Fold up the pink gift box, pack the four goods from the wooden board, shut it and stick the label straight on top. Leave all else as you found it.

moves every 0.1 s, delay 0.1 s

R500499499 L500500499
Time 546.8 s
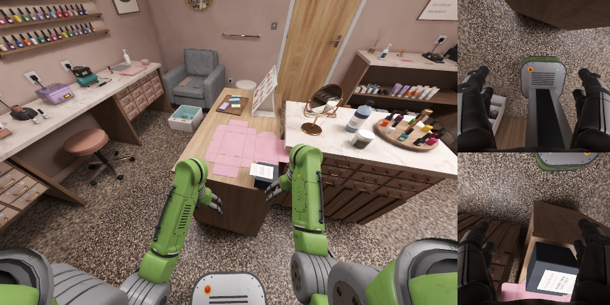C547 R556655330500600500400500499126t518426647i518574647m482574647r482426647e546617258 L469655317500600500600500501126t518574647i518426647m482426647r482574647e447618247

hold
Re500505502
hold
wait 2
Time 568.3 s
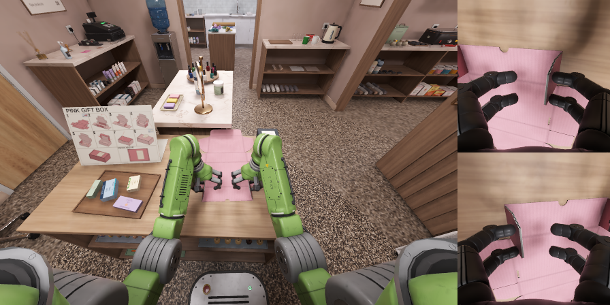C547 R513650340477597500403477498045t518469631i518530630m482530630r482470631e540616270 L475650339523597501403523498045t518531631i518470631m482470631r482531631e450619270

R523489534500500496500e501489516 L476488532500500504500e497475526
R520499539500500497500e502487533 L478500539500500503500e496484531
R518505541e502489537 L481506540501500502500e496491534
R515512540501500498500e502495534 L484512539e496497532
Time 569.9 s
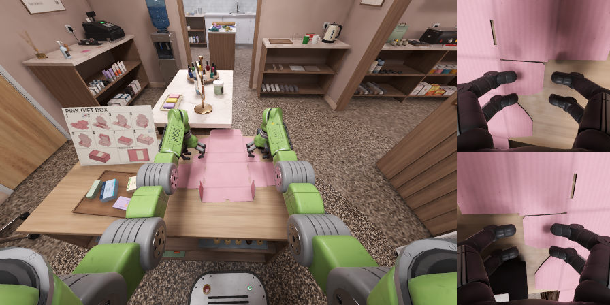C547 R536660393487599499401487498044t518470631i518530630m482530630r482469630e544598316 L449660392514599499401514498044t518530631i518470631m482470631r482531631e443599314

hold
hold
hold
hold
L501499497
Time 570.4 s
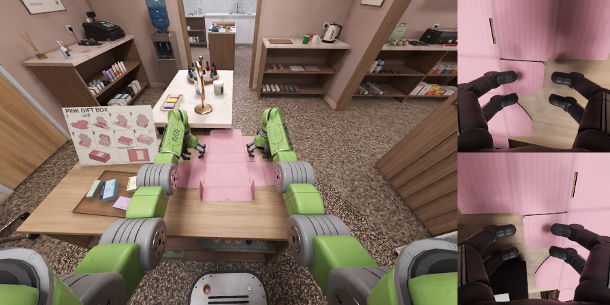C547 R536660394487599500401487498044t518470631i518530630m482530630r482469630e544599316 L449660392514599500401514498044t518530631i518470631m482470631r482531631e443599314

R500498497
L500499498
hold
hold
R499510499 L501509498
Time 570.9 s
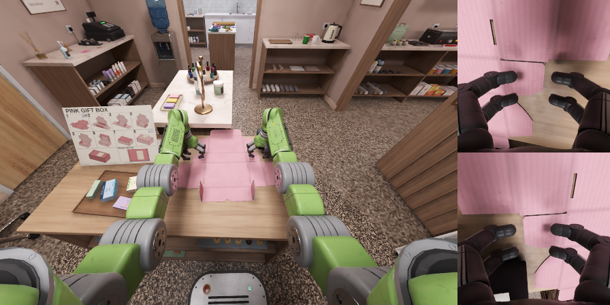C547 R536660394487599500401487498044t518470631i518530630m482530630r482469630e544599316 L449660392514599500401514498044t518530631i518470631m482470631r482531631e443599314

R499518499 L502517498
R496513499 L504513499
R493503499 L507503499
R492501498 L509501498
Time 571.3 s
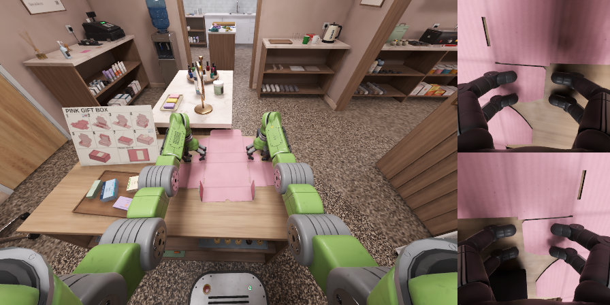C547 R535664394487599500401487498044t518470631i518530630m482530630r482469630e544601316 L450664392514599500401514498044t518530631i518470631m482470631r482530630e443601314

R492500498 L508501498500500500500
R494498498 L506498499t500501500
R495495498 L505495498
R495490498r500501500 L505490498r500498500
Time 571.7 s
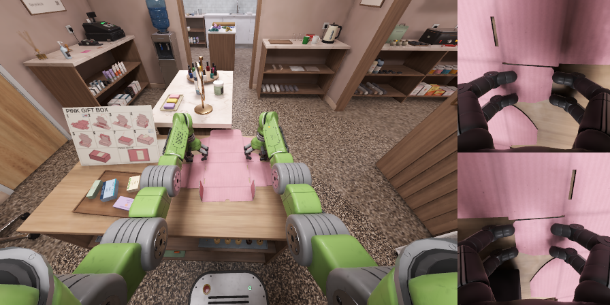C547 R532664394487599500401487498046t518468631i518530630m482530630r482468630e542601316 L453664392513599500401513498046t518532631i518470631m482470631r482532631e445601315

R495485498r500502500 L505486498t500497499
R494483497t500505498 L506483498t500495499
R493482497t500506498r500504499 L508482498t500494498r500495499
R491484497r500505499 L510483498t500493498
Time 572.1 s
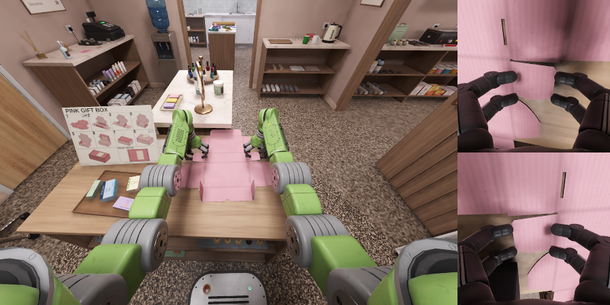C547 R531659394487599501401487498048t518466632i518530630m482530630r482467631e542599316 L454659392514599501401514498049t518534632i518470631m482470631r482534631e446600314

R489485498t500507498 L511485498r500494499
R487487498 L513487498t500493498r500495499
R488488498t500507498r500504500 L512489498r500495499
R500494498 L500495498
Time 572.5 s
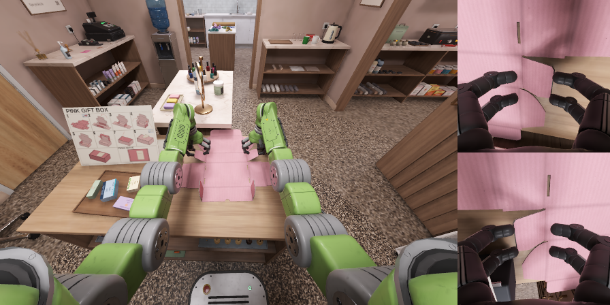C547 R528652394487599501401487498046t518468630i518530630m482530630r482470630e540596316 L457652393513599501401513498046t518531630i518470631m482470631r482531630e447597315

R514502498 L486502498
R521514499t500499500r500499500 L480513498t500500501r500501501
R518523499t500496501r500498500 L482523497t500503501r500503501
R509527498 L491528497
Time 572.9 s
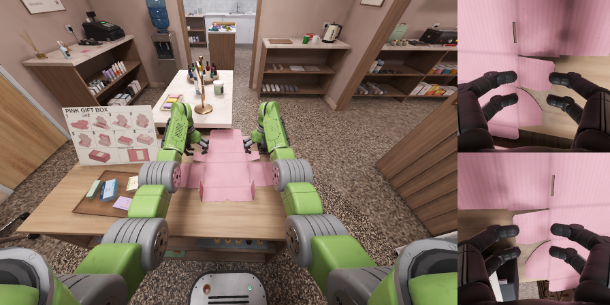C547 R532653394487599500401487498040t518474629i518530630m482530630r482472630e542597316 L454653392514599500401514498041t518527629i518470631m482470631r482527630e445597314

R498523498t500497501r500498500 L502524498t500503501
R487513498t500499501 L513513499
R481502498 L520501499r500501500
R480490498500500502500 L520489499501500498500
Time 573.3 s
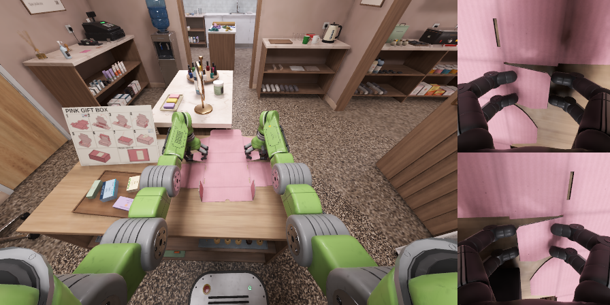C547 R532663393487599500401487498044t518470630i518530630m482530630r482470630e542601316 L454664392514599500401514498044t518530631i518470631m482470631r482530631e445601314

R481482497500500504500 L519483498500500496500
R481480498500500506500 L519481499500500495500
R480483497500499507500 L520483499500500494500
R477488498500499507500 L523488499500500493500
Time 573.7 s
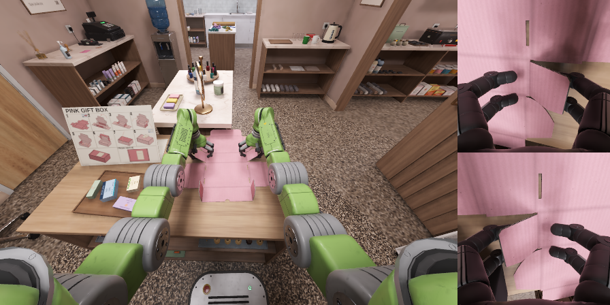C547 R523658393482598500402482498044t518469631i518530630m482530630r482469630e540599316 L462658392518598500402518498045t518531631i518470631m482470631r482531631e448600314

R475494498500500507500 L525494499500500493500t500499499r500499500
R475502498r500501500 L525502499500500495500
R478510497 L522509499
R483514497 L517513499
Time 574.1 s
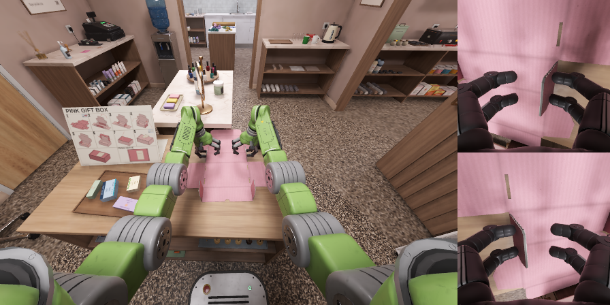C547 R512655393473596500404473497045t518469631i518530630m482530630r482469630e537599316 L473655392527596500404527498045t518531630i518470631m482470631r482531631e451599315

R490515498 L511515499501500500500
R496512499 L505513499
R499509499 L501510498
R500505498 L500505498
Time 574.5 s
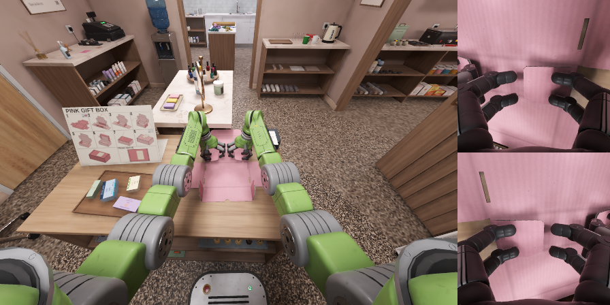C547 R507661393473596500404473497044t518470631i518530630m482530630r482470630e534601316 L478661393527596500404527498044t518530630i518470631m482470631r482530630e453601315

R500501498 L499501498t500501501r500501501
R501496498 L499495498
R503488498500500499500r500499501 L496487498500500501500r500502501
R508474499500500497500 L491473498500500503500
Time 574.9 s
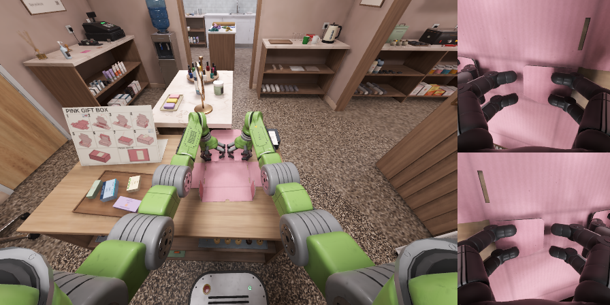C547 R507662393473596500404473497044t518470630i518530630m482530630r482470630e534601316 L478662393527596501404527498044t518530630i518470631m482470631r482530630e453602315

R511464498500500495500 L486463497500500505500
R511461493500500494500 L479461494500500506500
R508464486500500494500 L472465489499500506500
R499474476500500493500 L464476483499500505500
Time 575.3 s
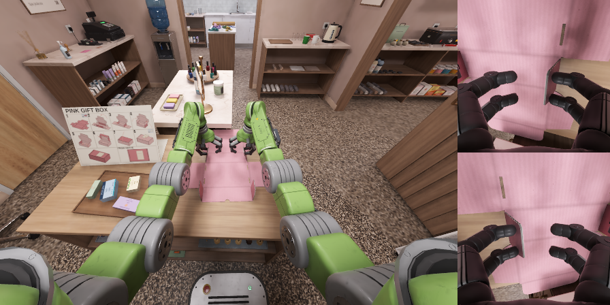C547 R511649392479598500402479497044t518470631i518530630m482530630r482469631e535597315 L472648392521598501402521498045t518531631i518470631m482470631r482531631e452597314

R489487468500500493500 L459487477499500504500
R482501464499500493500 L457498474499500503500
R480513463499500493500 L458506472499500502500
R482526467499500494500 L463515473
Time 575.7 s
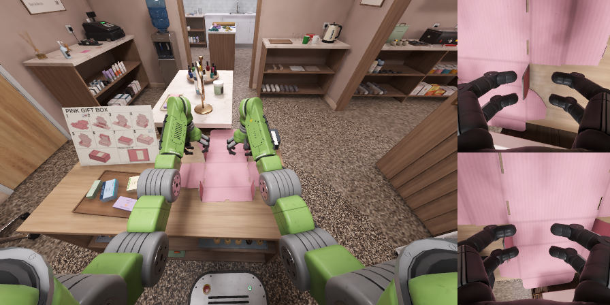C547 R509642382487599501401487498044t518470631i518530630m482530630r482469631e531600306 L457642385516599501401516498045t518531631i518470631m482470631r482531631e445599307

R486536472499500494500 L467521475
R490539478499499495500e493519482 L471527476499500501500
R493537483499499496500 L473529476
R496528488500500497500 L476527478
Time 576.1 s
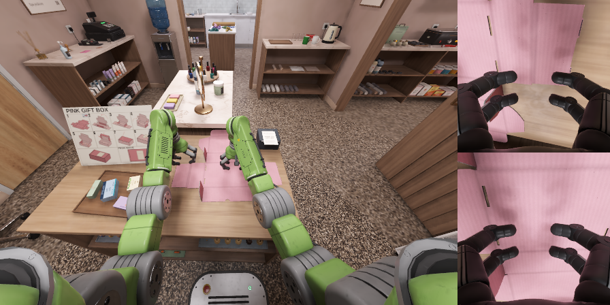C547 R502657369498600500400498497044t518470631i518530630m482530630r482469631e527610296 L441651373515599501401515497045t518531631i518470631m482470631r482531631e440607298

R498521493 L479524481
R499513497 L486516486
R500508498 L491510490
R501508498i500501501m500501501 L496505496
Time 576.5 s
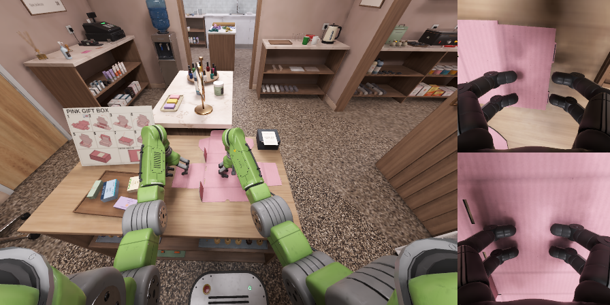C547 R501666367500600501400500498044t518470630i518529630m482530630r482469630e527615294 L432662366515599501401515497045t518531631i518470631m482470631r482531631e437615291

Rr500501501 L499502499
Ri500502502
Rm500502501
Rt500500501
hold
Ri500503503m500502502 L500500501
hold
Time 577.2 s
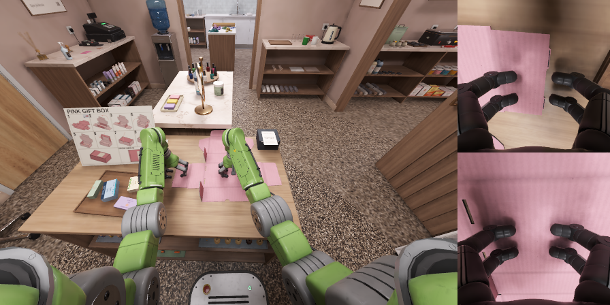C547 R501666367500600501400500498044t518470630i518530629m482530630r482469630e526616295 L430663365514599501401514497045t518531631i518470631m482470631r482531631e436616290

Rm500503502r500501502 L500500501
Rt500500502
Rm500503502
Ri500504503
Rm500503502 L501503500
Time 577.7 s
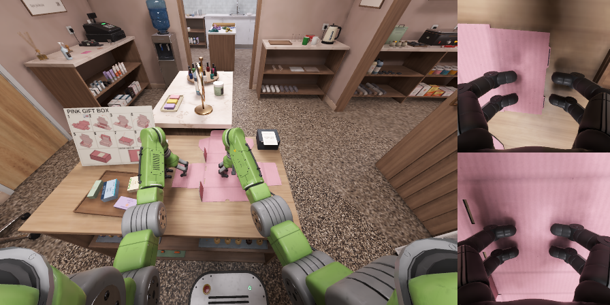C547 R501666367500600501400500498044t518470631i518530630m482530630r482470630e526615295 L430663365514599501401514497045t518531631i518470631m482470631r482531631e436615291

Ri500504503 L502508501500501500500
L504509501
L506504501
Rt500499501 L507502500r500499500
